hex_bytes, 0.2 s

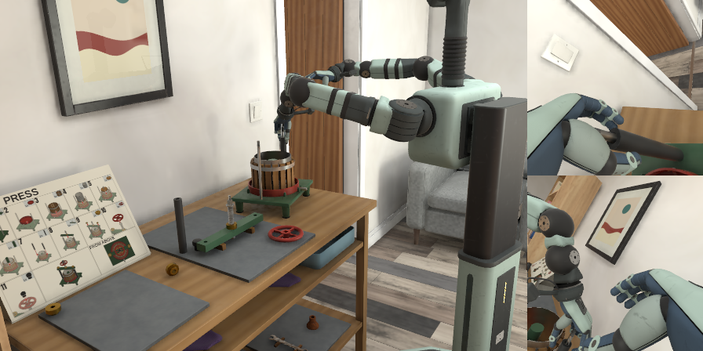R 178 249 1859, -46 74 -49, -82 -57 -10, 60, tips 12 3 105, 17 75 105, 4 75 106, -10 76 102. L 60 423 1804, -3 100 0, 29 1 -96, 38, tips 12 -14 105, 20 -65 106, 6 -65 105, -8 -34 55. Base. Camera 643, -1 30 95, 100 5 0

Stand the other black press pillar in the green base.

7FD8048048008008004258008008008008008008008008008008008007C181461A7F780173987D800800800800800800800800800800800800800800800
